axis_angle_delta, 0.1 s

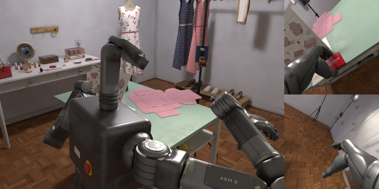R 458 -275 1044, 25 -9 -97, 91 -33 26, 96, tips 15 -12 123, 21 106 124, 4 106 125, -13 107 122, -28 104 102. L 255 554 871, 0 0 -100, -99 -11 0, 50, tips 16 -14 124, 21 -79 125, 4 -78 125, -12 -78 122, -27 -75 109. Base. Camera -287 -644 1516, 53 76 -37, 82 -57 0

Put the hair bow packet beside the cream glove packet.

right position: 0.0 0.0 0.0; thumb: 0.0 0.0 0.0
left position: -0.7 5.3 -0.1; rotation: -0.04 -0.02 1.00 1.0; gripper: 3.5; thumb: 0.0 -1.4 -0.2; index: 0.0 0.7 0.0; middle: 0.0 0.5 -0.1; ring: 0.0 0.2 0.0; little: 0.0 0.0 0.0
base: 0.0 0.0 0.0
